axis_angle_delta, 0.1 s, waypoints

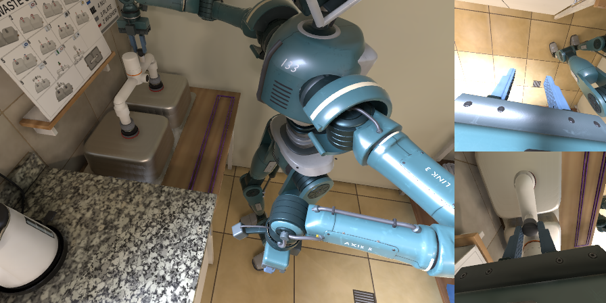R 481 -518 376, 0 1 -100, -93 36 0, 27. L 247 377 300, 0 -1 -100, -52 -85 0, 53. Base. Camera 416 543 927, -19 -62 -77, -96 27 2

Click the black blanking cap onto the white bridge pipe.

right position: 0.0 0.0 -1.9; rotation: 0.56 0.71 0.42 0.5; gripper: 1.4
left position: 0.0 -0.1 0.0; rotation: 0.25 0.27 -0.93 0.6
base: 0.0 0.0 0.0
